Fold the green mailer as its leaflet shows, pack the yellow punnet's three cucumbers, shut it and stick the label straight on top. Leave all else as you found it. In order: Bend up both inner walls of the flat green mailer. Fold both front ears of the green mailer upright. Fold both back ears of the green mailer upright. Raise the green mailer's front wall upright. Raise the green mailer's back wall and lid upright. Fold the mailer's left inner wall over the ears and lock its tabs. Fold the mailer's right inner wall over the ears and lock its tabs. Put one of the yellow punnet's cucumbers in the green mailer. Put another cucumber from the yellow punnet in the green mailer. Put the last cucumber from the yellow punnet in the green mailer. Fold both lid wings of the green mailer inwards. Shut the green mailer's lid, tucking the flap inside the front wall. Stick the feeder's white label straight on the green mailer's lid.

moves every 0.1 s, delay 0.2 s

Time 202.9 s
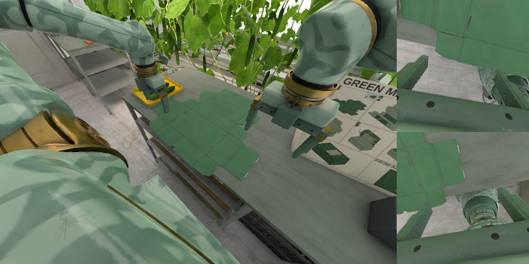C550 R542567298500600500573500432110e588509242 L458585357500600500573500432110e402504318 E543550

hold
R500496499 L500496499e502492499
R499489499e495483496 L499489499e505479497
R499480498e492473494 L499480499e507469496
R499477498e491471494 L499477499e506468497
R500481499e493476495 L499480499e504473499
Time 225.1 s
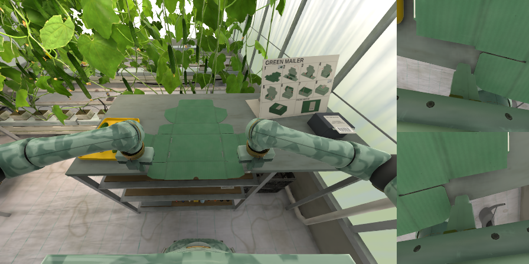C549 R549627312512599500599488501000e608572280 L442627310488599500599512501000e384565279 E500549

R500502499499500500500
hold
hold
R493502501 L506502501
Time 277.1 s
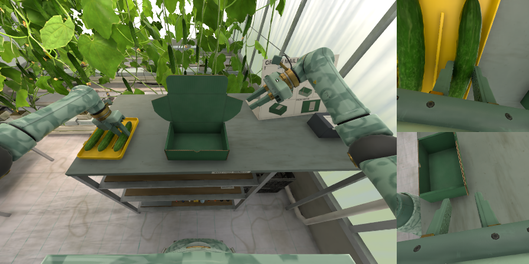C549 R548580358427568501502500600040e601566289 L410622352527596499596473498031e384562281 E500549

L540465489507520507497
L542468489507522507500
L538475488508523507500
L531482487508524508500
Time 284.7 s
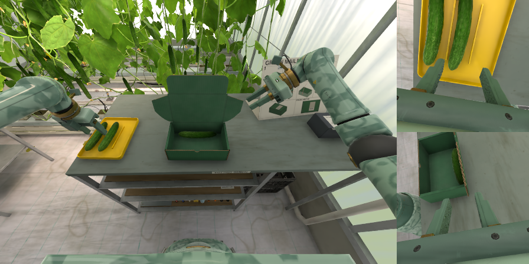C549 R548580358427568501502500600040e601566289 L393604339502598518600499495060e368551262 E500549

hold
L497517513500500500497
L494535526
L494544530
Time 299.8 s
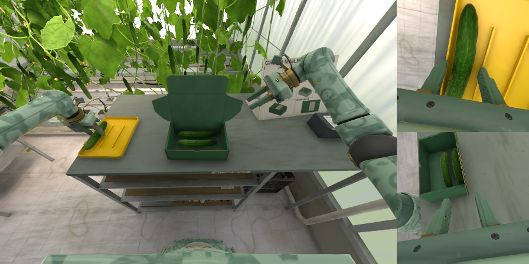C549 R548580358427568502502500600040e601566290 L375624354500598517600501497049e376559274 E500549

hold
L501509500500501498497
L502509500500501498500
L502509500500500498497
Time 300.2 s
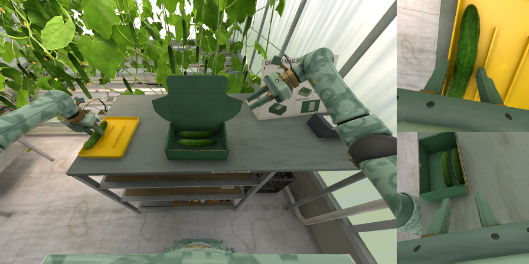C549 R548580358427568501502500600040e601566290 L375624354499598517600502497043e376560274 E500549

hold
L502509500500500498497
hold
L503509500499501498497
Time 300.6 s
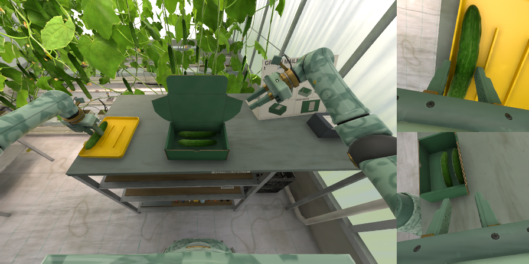C549 R548580358427568501502500600040e601566290 L374624354499598518600502497039e376560274 E500549

hold
L503509500500501497497
hold
L503509500500500498500
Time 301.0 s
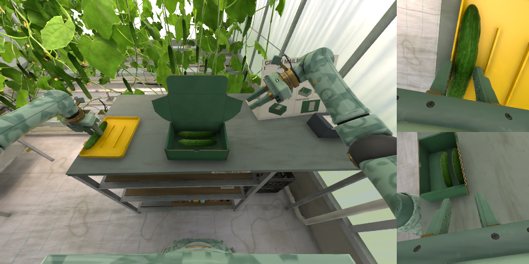C549 R548580358427568501502500600040e601566290 L374624354498598517600502496035e376560274 E500549

L503509500499500498497
hold
hold
hold
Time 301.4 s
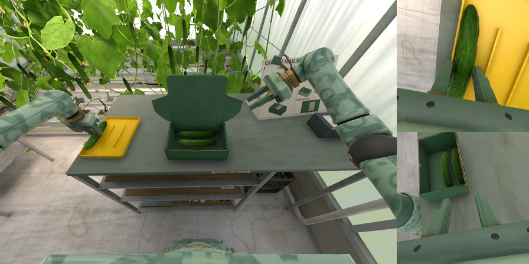C549 R548580358427568501502500600040e601566290 L374624354499598517600502497034e376560274 E500549

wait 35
L502505500
L502501500500500498508
L502500500
hold
hold
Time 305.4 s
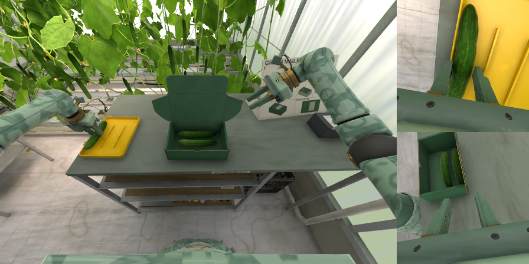C549 R548580358427568501502500600040e601566289 L375624354500599517600501496042e376559273 E500549

L500498499
L500486497
L500473493500500500518
L500467483
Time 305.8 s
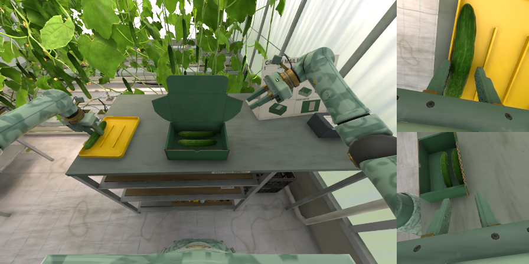C549 R548580358427568501502500600040e601566289 L375623354501598517600500497041e376559273 E500549

L499469474
L498471469
L499473471
L500483481
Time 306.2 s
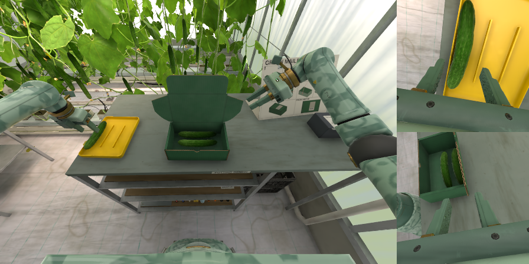C549 R548580358427568501502500600040e601566289 L375611348500598518600501496059e370554266 E500549

hold
L500500499
hold
L500502502500500500497
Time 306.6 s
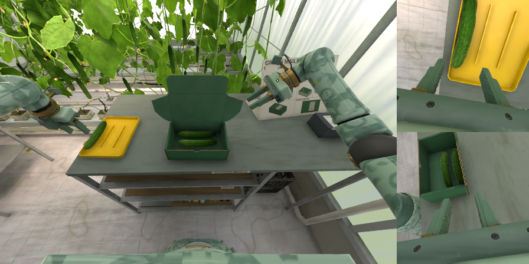C549 R548580358427568501502500600040e601566289 L375604340500598518600501496059e366550259 E500549

L499517515
L499533528500500500497
L499541532
L500539527500500500497
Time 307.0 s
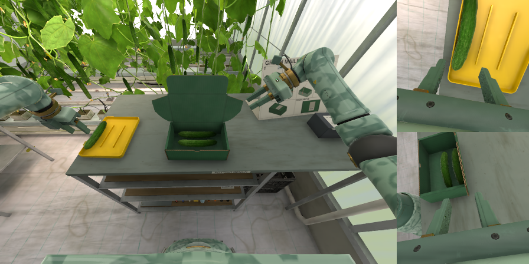C549 R548580358427568501502500600040e601566289 L374607343500598517600500496056e367551262 E500549

L500532518
L500523511501500501497
L500513505
L501505502501500500497
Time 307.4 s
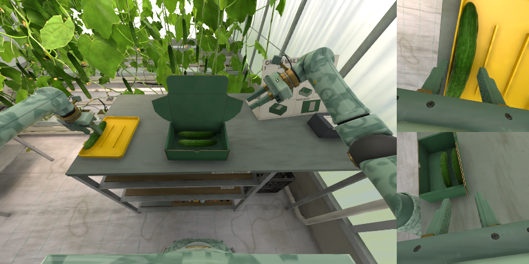C549 R548580358427568501502500600040e601566289 L374622353501599516600499497050e376559273 E500549

hold
hold
hold
L500499499500500500497
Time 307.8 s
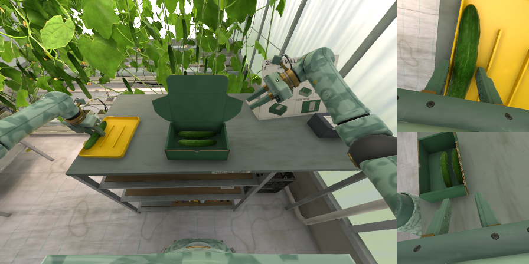C549 R548580358427568501502500600040e601566289 L375626355501598517600500497044e377561274 E500549

hold
L500499499500500500497
hold
L500500500500500500497
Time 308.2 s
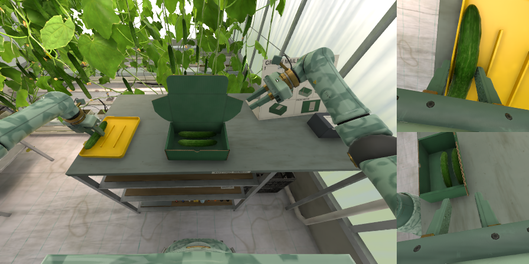C549 R548580358427568501502500600040e601566289 L374626355501598517600500497039e377561274 E500549

hold
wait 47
L500485500
L503471499
L517465496500506500500
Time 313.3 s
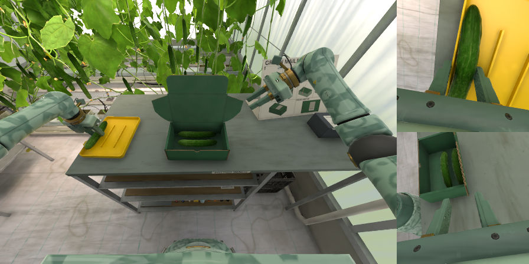C549 R548580358427568501502500600040e601566289 L375626355501599517600500497038e377561274 E500549

L533469492500512500500e492486494
L544473490500516500497
L549475488499518500500
L552476487499520500497
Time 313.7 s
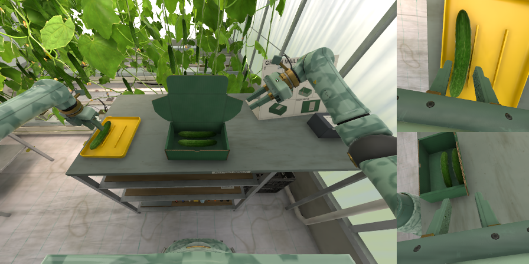C549 R548580358427568501502500600040e601566289 L383612353502598518599500486035e374556272 E500549

L553478486500521500500
L554484485499524500497
L555490483499526499500
L556493483499527499497
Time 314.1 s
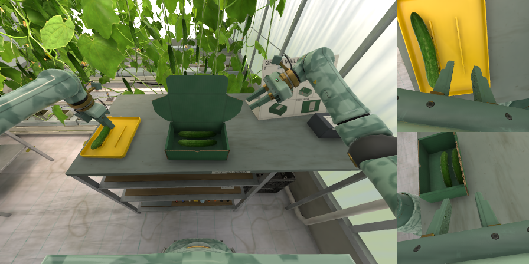C549 R548580358427568501502500600040e601566289 L404603348506598517591501458027e374553272 E500549

L556493482499528500500
L556492482499528500497
L556492483500527500500
L555493485500525499497
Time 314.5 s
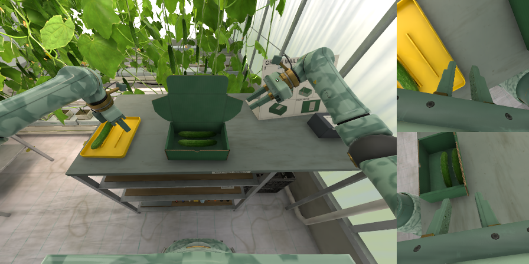C549 R548580358427568501502500600040e601566289 L427600341512599512568501426021e377554276 E500549

L554496487499523500500
L555500490499519500497
L556504493500516500500
L555505494500514499497
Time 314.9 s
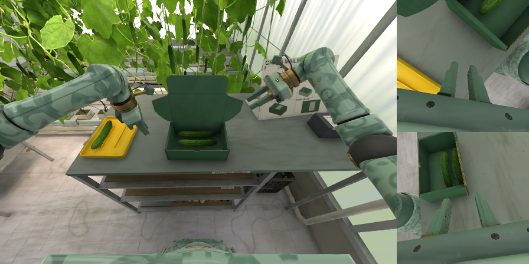C549 R548580358427568501502500600040e601566289 L450598336515599507538500408015e385555285 E500549

L555505494500513499500
L554505494500513500497
L555505494501514500500
L555505495501514500497
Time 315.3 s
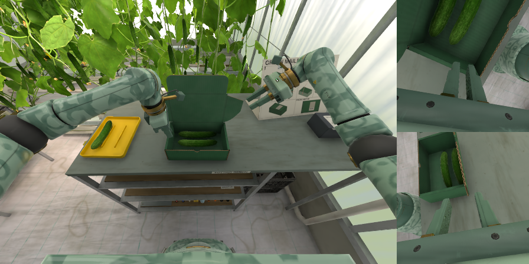C549 R548580358427568501502500600040e601566289 L473600333517599503519500402008e400557295 E500549

L551504495500512499500
L533502496500508499500
hold
L500499500
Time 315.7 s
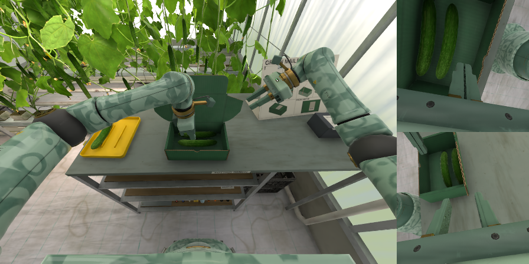C549 R548580358427568501502500600040e601566289 L495602331517599499500499400001e418558302 E500549

hold
L496499500500498500540
L477496502500489500540
L456492503500480500540e461495489
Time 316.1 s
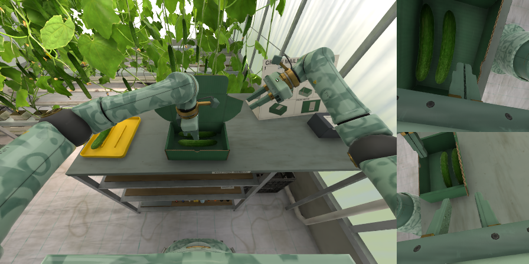C549 R548580358427568501502500600040e601566289 L496602331518598500499500400001e421559303 E500549

L444490504500475499523
L442490504500473500500
L443490505500473500500
L443491504500473500500
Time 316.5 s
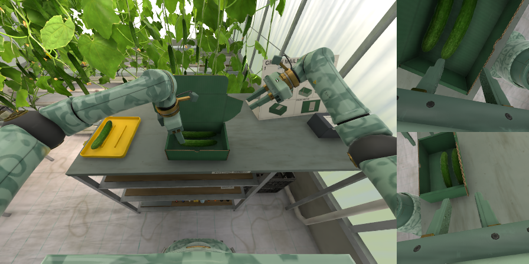C549 R548580358427568501502500600040e601566289 L479599333517598505527500404060e408557299 E500549

L444495504499476500500
L443500504499478500500
L444504504500480500500
L445505504500481500500
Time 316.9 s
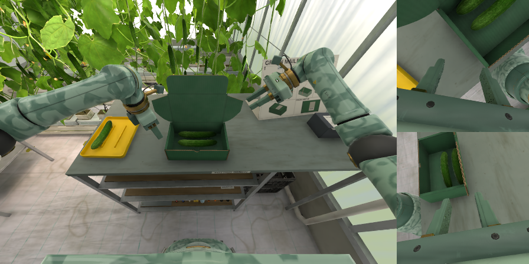C549 R548580358427568501502500600040e601566289 L455597335514598510560500420060e390552290 E500549

L446505504500481501500
L446505504500481501500
L445505504500481500500
L446505504500481500500
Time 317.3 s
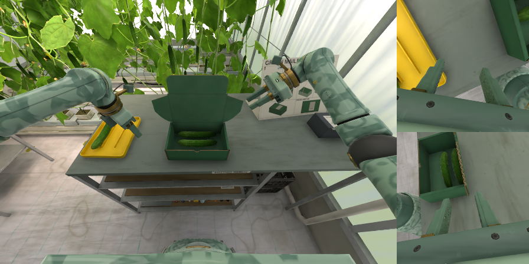C549 R548580358427568501502500600040e601566289 L432599337510598514580500440060e378551278 E500549

L445506504500481500500
L446505504500481500500
L446505504500481501500
L446505504500481501500
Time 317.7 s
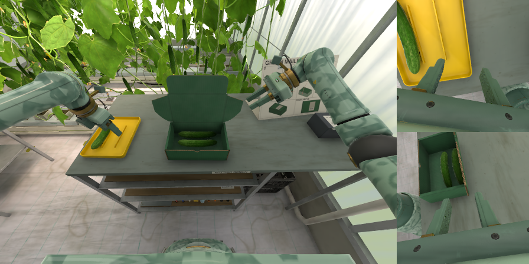C549 R548580358427568501502500600040e601566289 L409601338507598516593499464060e370550268 E500549

L445505504500481501500
L448505503501482500500
L467503502501489500500
L488501500500496501500
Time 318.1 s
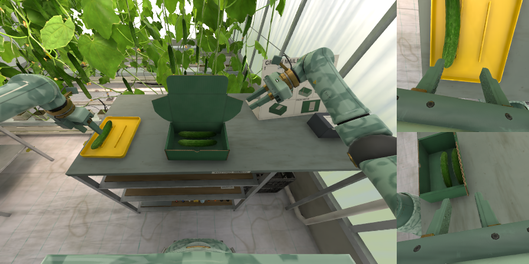C549 R548580358427568501502500600040e601566289 L387603340502599517600500491060e367549262 E500549

L500499500
hold
hold
hold
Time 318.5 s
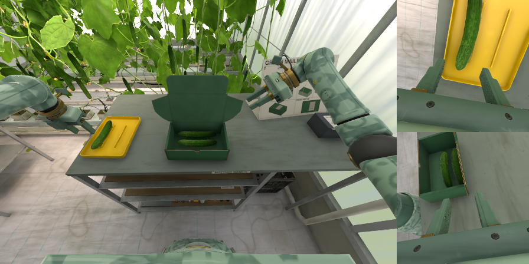C549 R548580358427568501502500600040e601566289 L381604340500599517600500498060e366549260 E500549

L503516516500500500497
L506532531
L507541535
L504538529501500500497
